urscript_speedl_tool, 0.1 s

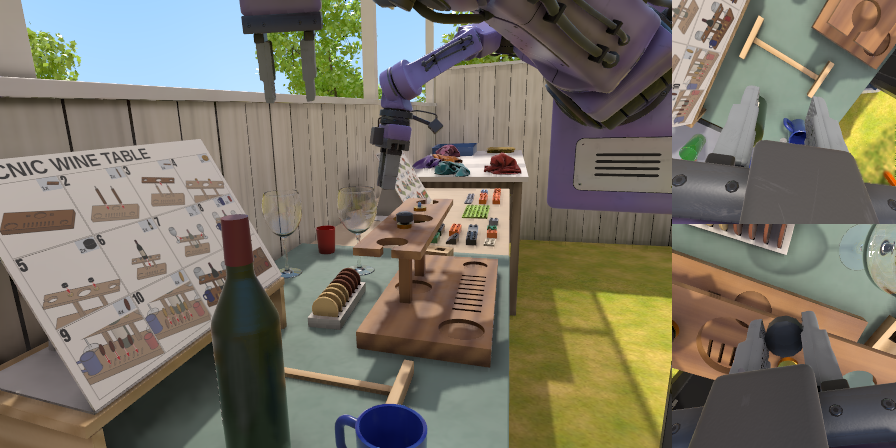R 102 144 957, -17 98 -3, -15 0 99, 31. L -59 -36 609, 0 98 21, 100 0 -2, 42. Base. Camera 1153, -1 24 97, 100 5 0

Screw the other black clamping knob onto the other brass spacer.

speedl(in_tool([-0.140, -0.038, -0.039, 0.05, -0.02, -0.39]), a=5) # right
rq_move(255) # right
speedl(in_tool([0.000, 0.000, 0.000, 0.00, 0.00, 0.00]), a=5) # left
rq_move(141) # left
set_base([0.000, 0.000, 0.00])
